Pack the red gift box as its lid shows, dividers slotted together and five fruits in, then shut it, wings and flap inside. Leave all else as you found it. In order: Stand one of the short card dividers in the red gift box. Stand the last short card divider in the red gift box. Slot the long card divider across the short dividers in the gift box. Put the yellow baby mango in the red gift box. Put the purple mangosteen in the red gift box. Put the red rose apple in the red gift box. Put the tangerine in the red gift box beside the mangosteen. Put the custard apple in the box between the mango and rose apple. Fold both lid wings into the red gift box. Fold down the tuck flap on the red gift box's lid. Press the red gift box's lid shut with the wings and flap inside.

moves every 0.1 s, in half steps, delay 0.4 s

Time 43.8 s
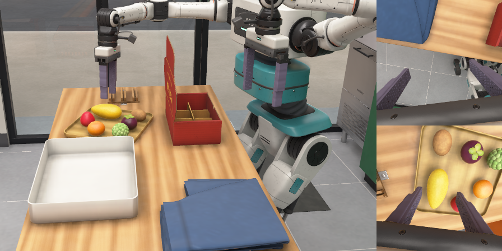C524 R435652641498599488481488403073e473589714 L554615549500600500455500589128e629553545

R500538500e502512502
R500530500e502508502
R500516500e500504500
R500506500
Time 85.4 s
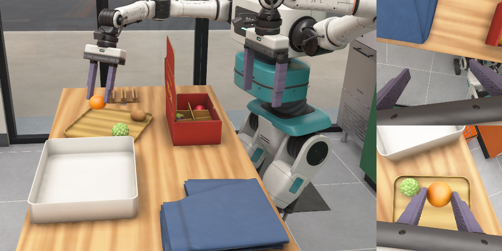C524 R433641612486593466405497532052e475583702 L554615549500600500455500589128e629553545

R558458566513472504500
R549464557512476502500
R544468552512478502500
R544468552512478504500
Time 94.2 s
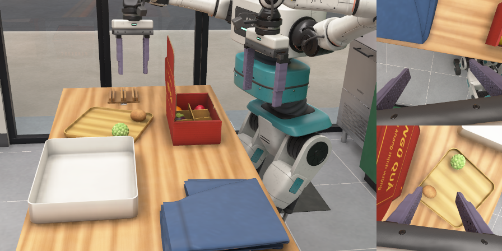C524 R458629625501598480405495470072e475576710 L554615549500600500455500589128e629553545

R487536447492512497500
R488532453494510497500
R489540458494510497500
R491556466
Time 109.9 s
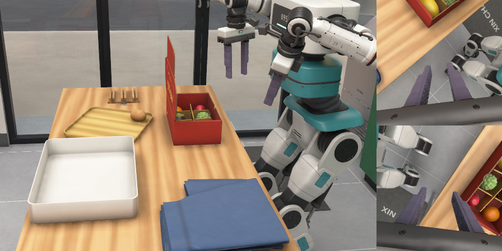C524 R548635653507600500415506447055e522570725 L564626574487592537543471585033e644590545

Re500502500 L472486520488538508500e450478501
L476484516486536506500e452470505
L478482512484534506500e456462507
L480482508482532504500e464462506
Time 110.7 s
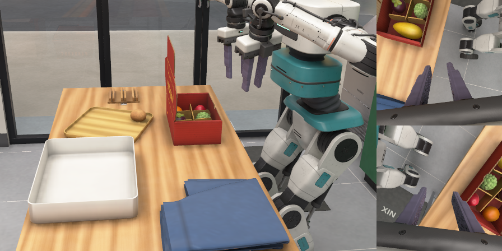C524 R548635653507600500415506447055e522570725 L551620584497596527587489548033e621584544

L492478492482518500500e486460512
L494478490482516500500e488458514
L496480488484514500500e492466512
L496480490486512500500e494468512
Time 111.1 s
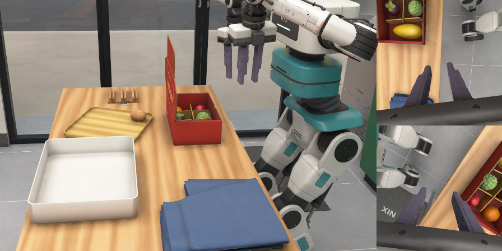C524 R548635653507600500415506447055e522570725 L548615584500599511596497529033e613573548

L498484490488510498500e492472512
L498486492490508500500e498480508
L498488492494504500500e500484506
L500492494496502500500e500486506
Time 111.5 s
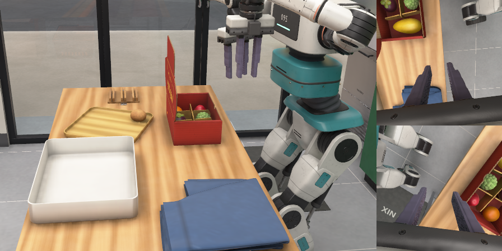C524 R548635653507600500415506447055e522570725 L547611582501600500598499519033e612567550

L500494498496502500500
L500498500
hold
hold
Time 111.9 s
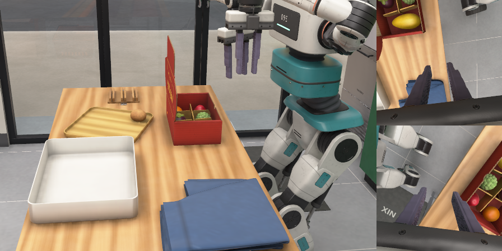C524 R548635653507600500415506447055e522570725 L547608579501600493599500514033e611561552

R460482508502508502495 L460504502
R418464519504516504491 L420508505
R400458523504518504500 L402510507
R404458523504518504487 L404510505e424490541
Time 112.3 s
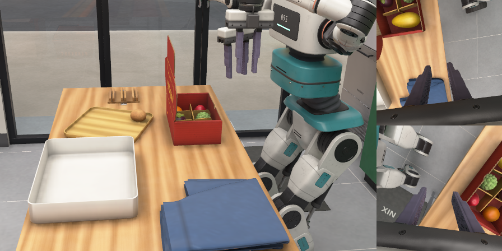C524 R548635653507600500415506447055e522570725 L547608579501600492599500513033e611561552

R406456521504518504500 L402510505e423492547
R404456521504518506496 L398510505e419498555
R402458523504518506500 L398514505e419504561
R400458521504518506496 L402514505e423512565
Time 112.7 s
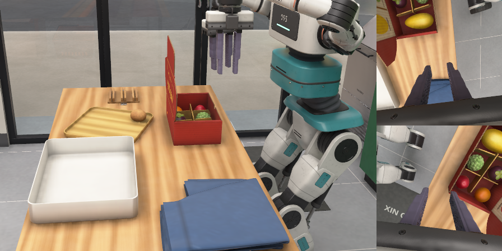C524 R531627657505600502410505457042e522568729 L531609581502600492599499514033e600559557

R400462515504518506500 L408514505e425516571
R400472509506520506500 L420516505e429516575
R404490495506518506500 L450512503
R416504481504514506500
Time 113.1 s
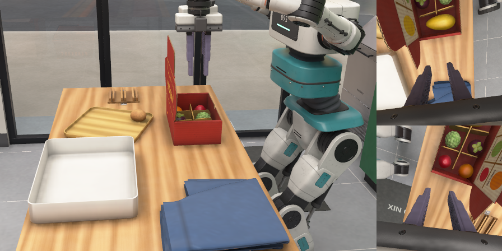C524 R510618662503600504405504470034e523564732 L509612582502600492599499514033e582559569

R452508483502508506500
R484504492
L500498500500500500500
hold
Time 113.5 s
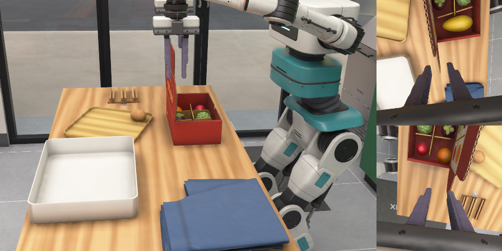C524 R487613662501600508401502485034e525563719 L496614583502600492599499513033e568562583

hold
hold
hold
hold
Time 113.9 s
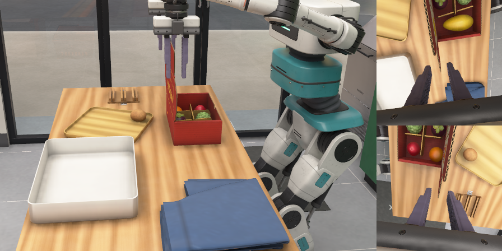C524 R485614661499600508401500486034e525564717 L496614583501600492599500513033e568562583

R498500498
hold
hold
hold
R500528502 L500526498
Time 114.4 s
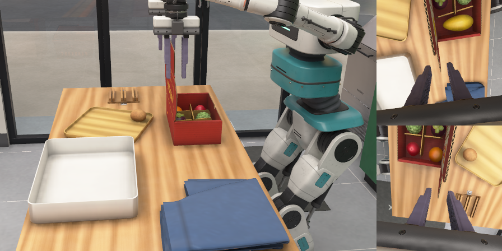C524 R485614661499600508401500486034e525564717 L496614583501600492599500513033e568562583

R500554504 L500554496
R498564504 L500566496
R500558504 L500558496
R500536504 L502534498
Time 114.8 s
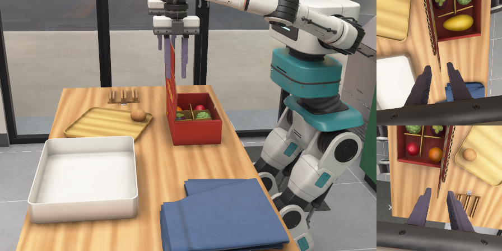C524 R485616661499600508401500486034e525565718 L496616582501600492599500514033e568563582

L500512500
hold
R500498500500500500466 L500500500500500500466
hold
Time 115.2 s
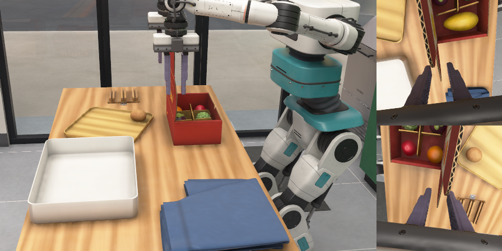C524 R485627662499600508401500486034e523569721 L496627582501600492599500514033e569567579

hold
hold
hold
hold
R502500500500504500500 L502500500500498500500
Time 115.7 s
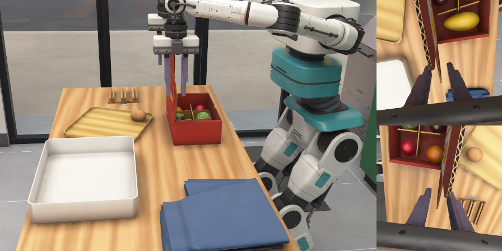C524 R485628662499600508401500486034e522570721 L496628582501600492599500513033e569568578

R506500500500516500500 L506500502500486500500
R512500500500528500500 L510500502500472500500
R514500498500534500500 L512500504500464500500e506492496
R514500498500536500500 L514500506500464500500e506490496
